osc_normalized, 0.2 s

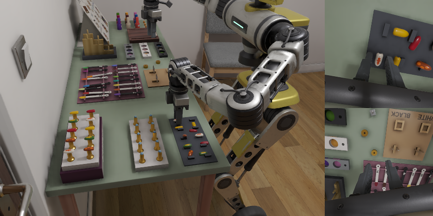R 360 -350 182, 1 0 -100, -26 97 0, 27. L 366 116 23, -1 1 -100, 8 100 1, 27. Base. Camera 627 886 636, -21 -79 -57, -97 25 1

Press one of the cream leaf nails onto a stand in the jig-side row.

[0.000, 0.000, 0.000, 0.000, 0.000, 0.000, 0.50, 0.001, 0.000, -0.003, 0.000, 0.000, 0.000, 0.51, 0.000, 0.000, 0.000]
